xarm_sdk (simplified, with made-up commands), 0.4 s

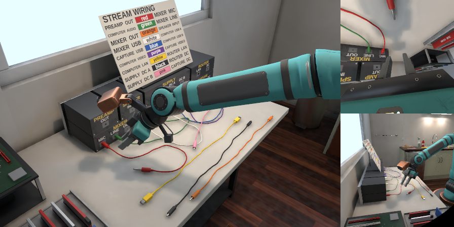R 764 258 117, 55 37 -75, -59 81 -3, 30. Camera 201 656 677, 56 -62 -56, -74 -67 0
arm.set_servo_cartesian([764.1, 258.3, 116.6, -177.8, 41.5, -142.7])
arm.set_gripper_position(232)

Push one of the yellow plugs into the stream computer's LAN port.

arm.set_servo_cartesian([705.2, 262.5, 119.0, -178.9, 42.0, -122.6])
